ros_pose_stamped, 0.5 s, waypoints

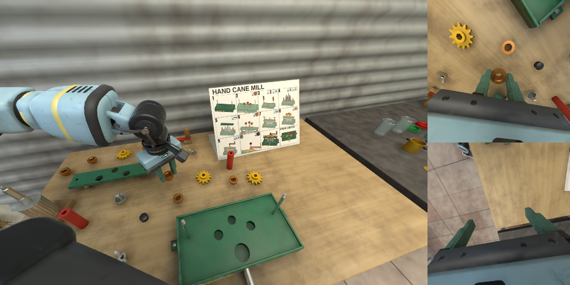R 490 -349 308, -1 -1 -100, 86 51 -1, 110. L 435 251 90, 0 1 -100, -90 44 0, 32. Base. Head 17 41. Camera 209 25 474, 72 22 -66, 29 -96 0
right_pose: {position: {x: 0.4905, y: -0.3486, z: 0.3082}, orientation: {x: -0.496, y: -0.869, z: 0.006, w: 0.003}}
right_gripper: {position: 0.1100}
left_pose: {position: {x: 0.4348, y: 0.2506, z: 0.0895}, orientation: {x: -0.530, y: 0.848, z: 0.002, w: 0.004}}
left_gripper: {position: 0.0322}
base: {forward: 0.0000, left: 0.0000, turn_left: 0.000}
head: {pan: 0.299, tilt: 0.719}

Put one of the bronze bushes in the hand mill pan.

right_pose: {position: {x: 0.4904, y: -0.3488, z: 0.3080}, orientation: {x: -0.496, y: -0.869, z: 0.005, w: 0.003}}
left_pose: {position: {x: 0.3442, y: 0.0652, z: 0.0958}, orientation: {x: -0.530, y: 0.848, z: -0.001, w: 0.003}}
left_gripper: {position: 0.0000}
base: {forward: 0.0000, left: -0.0001, turn_left: 0.000}
